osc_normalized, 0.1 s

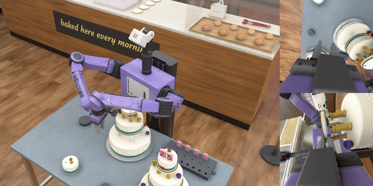R 290 25 1039, -66 75 0, 0 0 -100, 10. L 521 98 1056, 0 0 -100, -94 -33 0, 32. Base. Camera 1190 1043 2202, -57 -55 -62, -70 72 1

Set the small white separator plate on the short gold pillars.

[-0.002, -0.006, -0.026, 0.000, 0.000, 0.000, 1.00, 0.000, 0.000, 0.000, 0.000, 0.000, 0.000, 0.33, 0.000, 0.000, 0.000]
